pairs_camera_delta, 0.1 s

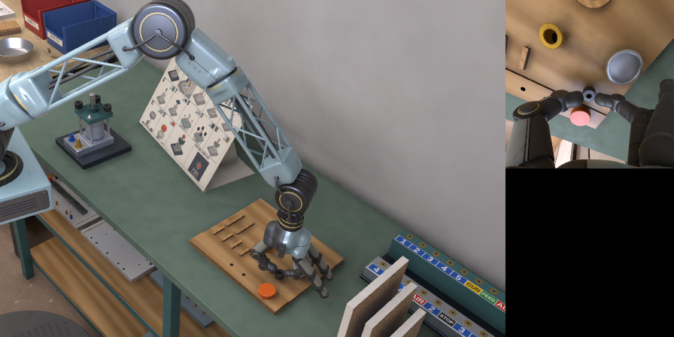R 71 268 1549, -10 78 62, 95 26 -17, 17, tips 0 -22 158, 30 120 161, 0 18 160, -30 120 161. Camera 1187, 10 -78 -61

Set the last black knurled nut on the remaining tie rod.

position x=-5 y=-27 z=-13 rotation rx=+0.1 ry=-1.1 rz=-1.0 grip=-15 thumb thumb_x=+0 thumb_y=+4 thumb_z=-2 index index_x=+0 index_y=-5 index_z=+4 middle middle_x=+0 middle_y=-6 middle_z=-2 ring ring_x=+0 ring_y=-4 ring_z=+3
